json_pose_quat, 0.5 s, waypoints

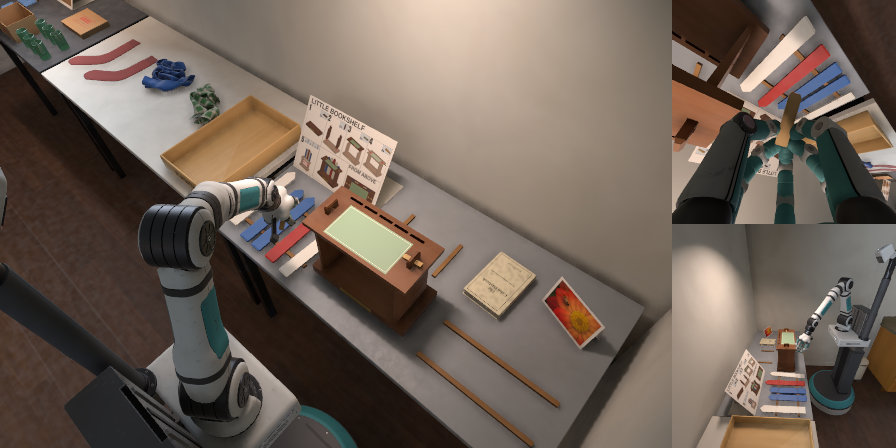R 524 327 304, 37 28 -89, 14 93 35, 10, tips 0 -18 145, 15 0 143, 5 9 142, -4 10 142, -12 1 143. Base. Camera 57 -441 1365, 40 46 -79, 67 -73 -9
{"arm": {"position": [0.524, 0.327, 0.304], "rotation": [0.177, 0.102, 0.965, 0.162], "gripper": 0.010, "thumb": [0.000, -0.018, 0.145], "index": [0.015, 0.000, 0.143], "middle": [0.005, 0.009, 0.142], "ring": [-0.004, 0.010, 0.142], "little": [-0.012, 0.001, 0.143]}, "base": [0.000, 0.000, 0.000]}

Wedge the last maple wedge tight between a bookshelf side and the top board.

{"arm": {"position": [0.593, 0.331, 0.322], "rotation": [0.082, -0.199, 0.976, 0.040], "gripper": 0.000, "thumb": [0.001, -0.002, 0.136], "index": [-0.002, -0.010, 0.135], "middle": [0.002, 0.006, 0.140], "ring": [0.000, 0.000, 0.135], "little": [-0.001, 0.001, 0.135]}}
